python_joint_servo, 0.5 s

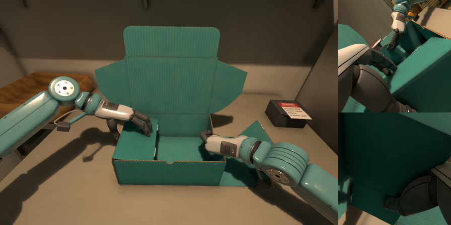R joints 38 44 -36 123 35 -40 -54, 567 -141 79, 91 -1 -40, 3 100 3, 0, tips 17 39 125, 21 52 126, 5 53 124. L joints 74 37 -52 83 109 -71 -52, 549 112 98, 2 -31 -95, -6 95 -31, 79, tips 15 0 125, 21 -94 126, 4 -95 125. Torso joints 242. Base. Head 0 36. Camera 182 1 450, 81 0 -58, 0 -100 0
right.servo_j([0.658, 0.774, -0.632, 2.152, 0.617, -0.703, -0.938])
right.gripper.move(0.000)
right.move_thumb(0.017, 0.039, 0.125)
right.move_index(0.021, 0.052, 0.126)
right.move_middle(0.005, 0.053, 0.124)
left.servo_j([1.289, 0.654, -0.908, 1.457, 1.894, -1.239, -0.910])
left.gripper.move(0.079)
left.move_thumb(0.015, 0.000, 0.125)
left.move_index(0.021, -0.094, 0.126)
left.move_middle(0.004, -0.095, 0.125)
torso.move(0.242)
base.move(0.000, 0.000, 0.000)
head.move(-0.001, 0.622)

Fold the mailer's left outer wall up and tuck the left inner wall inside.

right.servo_j([0.616, 0.783, -0.636, 2.132, 0.591, -0.615, -0.974])
right.move_thumb(0.016, 0.054, 0.120)
right.move_index(0.020, 0.043, 0.122)
right.move_middle(0.005, 0.051, 0.123)
left.servo_j([1.349, 0.642, -0.975, 1.454, 1.857, -1.251, -0.864])
left.gripper.move(0.080)
head.move(-0.001, 0.624)
